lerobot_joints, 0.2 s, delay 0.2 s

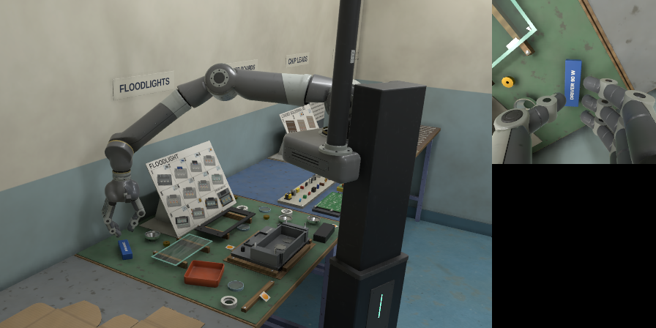R joints -38 81 24 54 -47 59 -29, 524 532 101, 1 0 -100, 24 97 0, 23, tips 0 -24 175, 30 22 178, 0 22 178, -30 22 178. Torso joints 990. Base. Camera -931 1114 830, 76 -57 -31, -59 -81 4
{"j1.pos": -38.0, "j2.pos": 80.8, "j3.pos": 23.6, "j4.pos": 53.7, "j5.pos": -46.7, "j6.pos": 58.8, "j7.pos": -28.8, "grip.pos": 15, "thumb_x.pos": 0.0, "thumb_y.pos": -24.3, "thumb_z.pos": 175.5, "index_x.pos": 30.3, "index_y.pos": 22.3, "index_z.pos": 178.1, "middle_x.pos": 0.0, "middle_y.pos": 22.3, "middle_z.pos": 178.1, "ring_x.pos": -30.3, "ring_y.pos": 22.3, "ring_z.pos": 178.1, "t1.pos": 989.5, "forward.pos": 0.0, "left.pos": 0.0, "turn_left.pos": 0.0}

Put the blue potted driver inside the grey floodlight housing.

{"j1.pos": -38.4, "j2.pos": 83.5, "j3.pos": 23.3, "j4.pos": 51.2, "j5.pos": -46.6, "j6.pos": 58.3, "j7.pos": -29.3, "grip.pos": 15, "thumb_x.pos": 0.0, "thumb_y.pos": -25.1, "thumb_z.pos": 175.5, "index_x.pos": 30.3, "index_y.pos": 22.0, "index_z.pos": 178.8, "middle_x.pos": 0.0, "middle_y.pos": 22.0, "middle_z.pos": 178.8, "ring_x.pos": -30.3, "ring_y.pos": 22.0, "ring_z.pos": 178.8, "t1.pos": 989.4, "forward.pos": -0.2, "left.pos": 0.0, "turn_left.pos": 0.0}
